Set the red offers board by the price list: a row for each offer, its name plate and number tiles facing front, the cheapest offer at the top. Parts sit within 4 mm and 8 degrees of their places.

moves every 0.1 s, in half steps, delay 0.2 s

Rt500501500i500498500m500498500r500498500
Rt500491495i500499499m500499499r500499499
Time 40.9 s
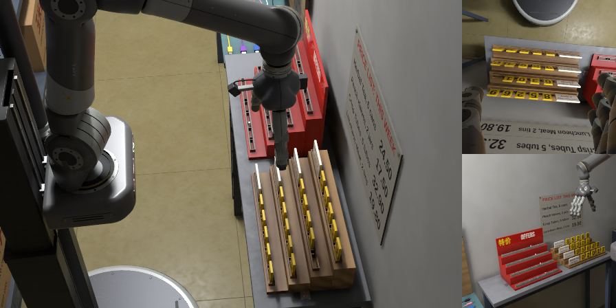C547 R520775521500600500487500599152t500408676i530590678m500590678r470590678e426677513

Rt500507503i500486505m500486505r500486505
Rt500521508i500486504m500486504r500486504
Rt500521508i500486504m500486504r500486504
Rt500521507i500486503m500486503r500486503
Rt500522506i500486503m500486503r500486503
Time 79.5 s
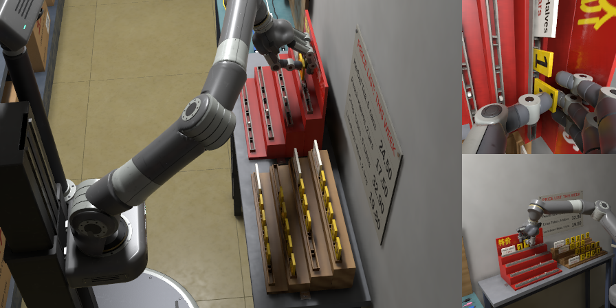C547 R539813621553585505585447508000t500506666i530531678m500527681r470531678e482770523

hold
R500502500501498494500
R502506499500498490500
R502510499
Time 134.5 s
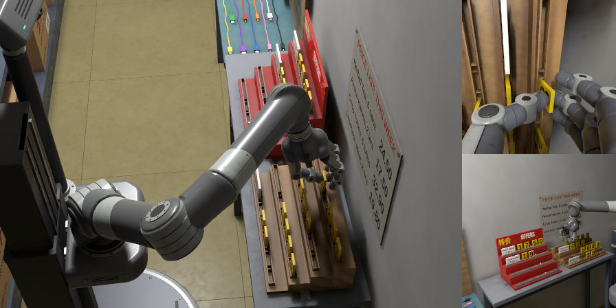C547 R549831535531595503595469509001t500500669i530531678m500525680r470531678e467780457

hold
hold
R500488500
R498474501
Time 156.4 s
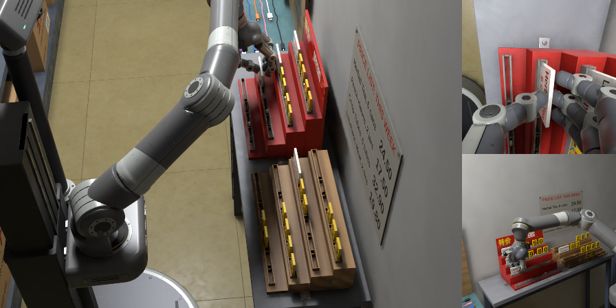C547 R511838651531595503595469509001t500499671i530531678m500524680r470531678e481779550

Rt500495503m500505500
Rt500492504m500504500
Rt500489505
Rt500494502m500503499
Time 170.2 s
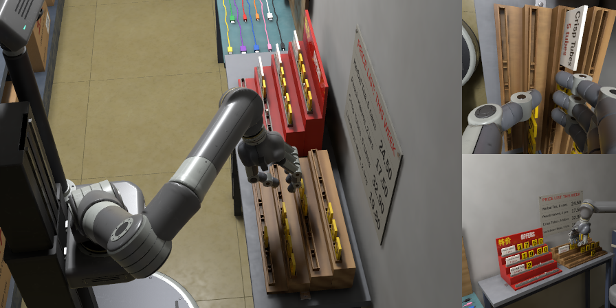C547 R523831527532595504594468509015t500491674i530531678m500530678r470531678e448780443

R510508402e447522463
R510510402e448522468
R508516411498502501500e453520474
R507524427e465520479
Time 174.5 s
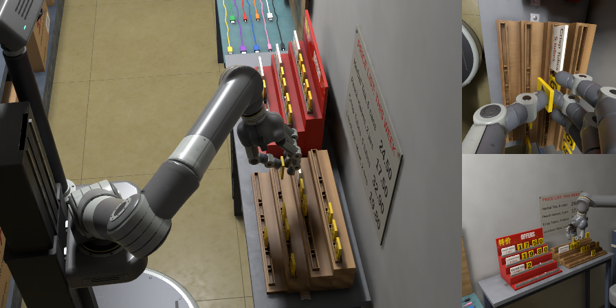C547 R522821544531595502595469509000t500500671i530531678m500524681r470531678e456769458

R490504598
R491504600e540486571
R493502599e539490574
R491504597e535490577
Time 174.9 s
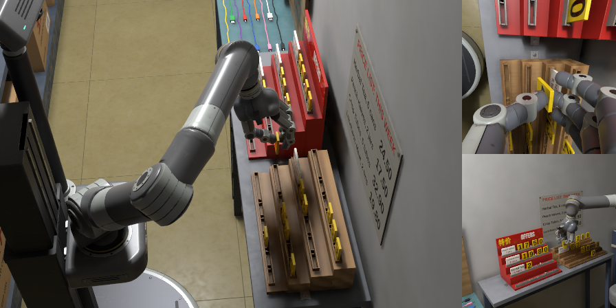C547 R519822566531595502595469509000t500500671i530531678m500524681r470531678e465765475

R490504598e532492580
R490504598e529494583
R491506600e527498584
R490510598e525504585
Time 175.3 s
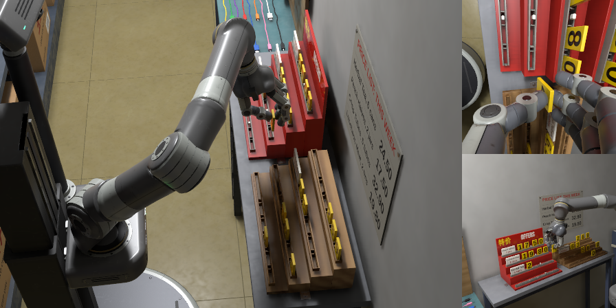C547 R517823588531595502595469509000t500500671i530531678m500524681r470531678e472762494

R490516596e523510582
R494524585e523516572
R496530571e521520560
R497534547e519520536
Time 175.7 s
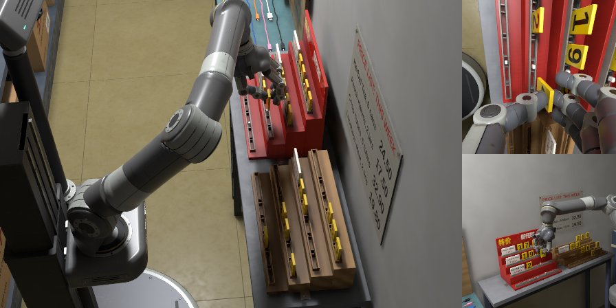C547 R515825610531595502595469509000t500500671i530531678m500524681r470531678e477764513

R499532524e515516516
R501526507e513512503
R501518502
R500508500502500499500
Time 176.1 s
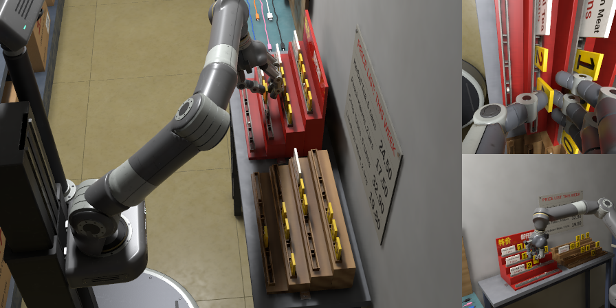C547 R514833619531595502595469509000t500500671i530531678m500524681r470531678e480767519

hold
hold
hold
R502500499
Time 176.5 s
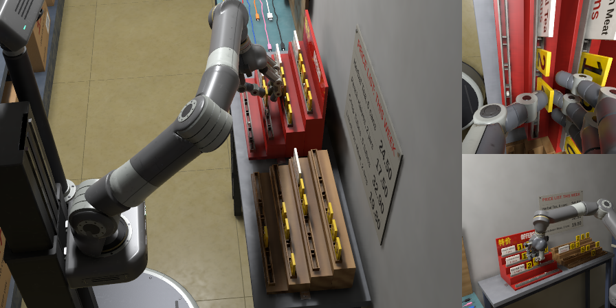C547 R514834619532595503594468509000t500500671i530531678m500524681r470531678e481768519

R503504497499498498500
R502510499
R500514500
R500516500
R500516500
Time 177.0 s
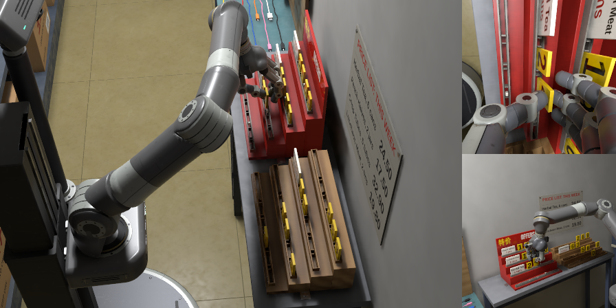C547 R515836619532595503594468510000t500500671i530531678m500524681r470531678e481768519

R499510498
R499504498
hold
hold
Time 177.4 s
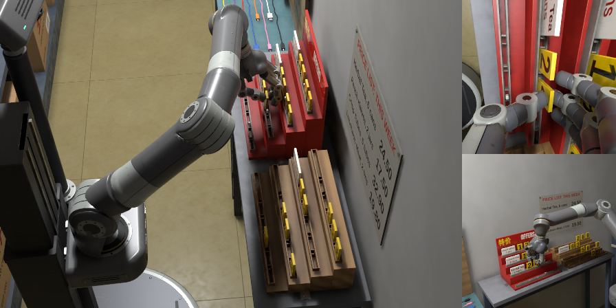C547 R515839619532595503594468510000t500500671i530531678m500524681r470531678e482769519

Rt500493503m500505500
Rt500490505m500504500
Rt500489505
Rt500494503m500503499
Rt500499500m500503499
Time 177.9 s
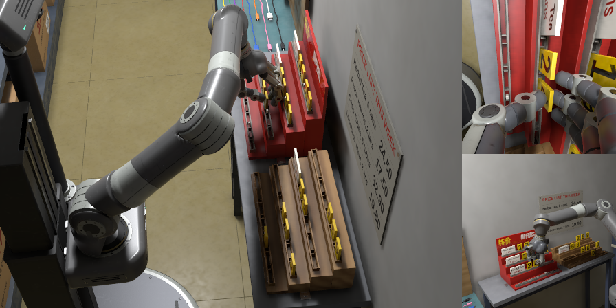C547 R515839619532595503594468510009t500494674i530531678m500527681r470531678e482769519

Rt500501499m500503499
Rm500503499
hold
Rm500500499
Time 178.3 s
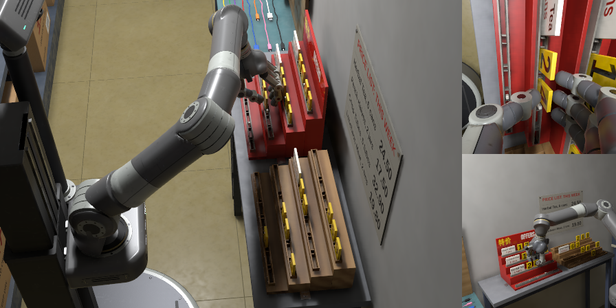C547 R515839619532595503594468510015t500492674i530531678m500531679r470531678e482769519

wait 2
R500484500
R500468497
R500460484e487486484
R504460463e486486467
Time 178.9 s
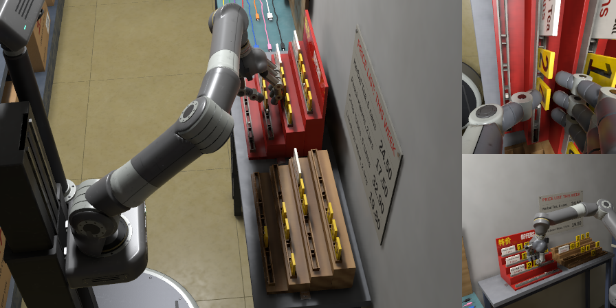C547 R515835619532595503594468510015t500492674i530531678m500530679r470531678e480767519

R507472435e485484440
R507486414e484488420
R510494404e480494413
R510500404e478498412
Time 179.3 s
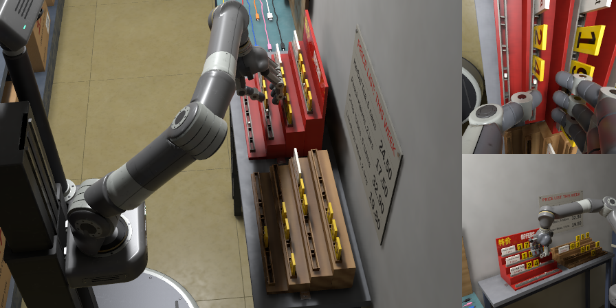C547 R516829605532595503594467510015t500492674i530531678m500530679r470531678e477764506

R510504404e477502415
R510504404e476506417
R510504404500502503500e474510418
R509506403e470512419
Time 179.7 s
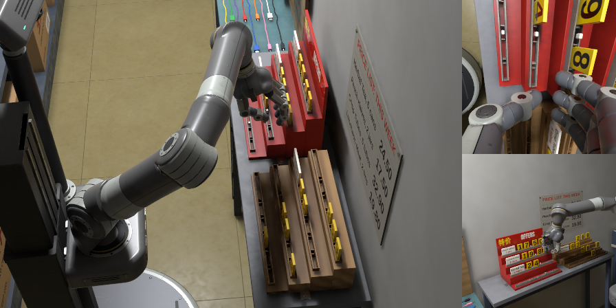C547 R518829584533594504594467510015t500492674i530531678m500530679r470531678e472765486

R509506403e465514423
R510506404e463518427
R508506406e460520429
R510506404e457520432
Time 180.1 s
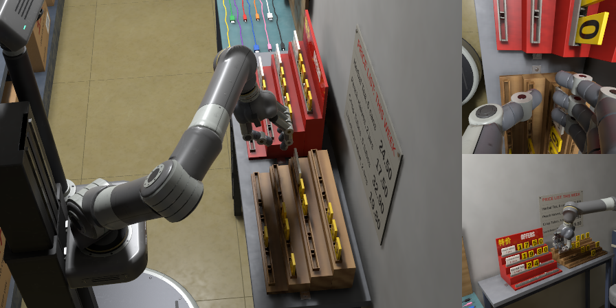C547 R520831560532595504594468509015t500492674i530531678m500530679r470531678e464769467

R510506404e455520436
R508506406e452522441
R508510406e450524445
R508512406498500501500e450524448
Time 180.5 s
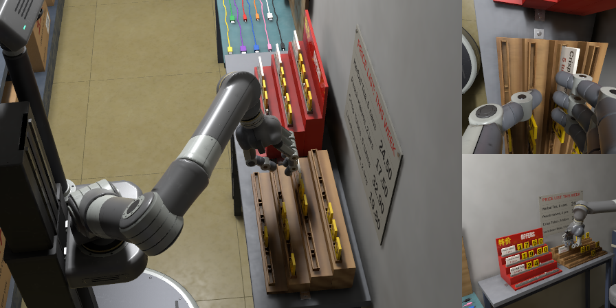C547 R522832541532595504594468509015t500492674i530531678m500530679r470531678e454774451

R509516416e456522456
R506524428e464522465
R505534455e481520477
R502538480e497518487
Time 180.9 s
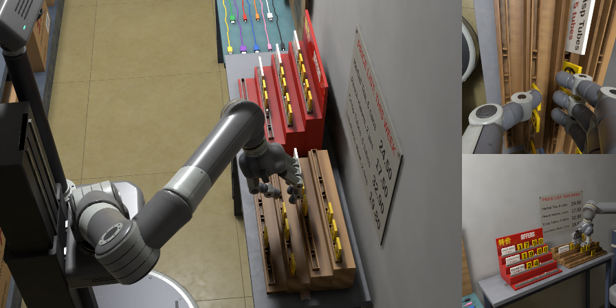C547 R524836522531595504594468509015t500492674i530531678m500530679r470531678e444780440

R502532496
R500524500
R498516501
R498508501
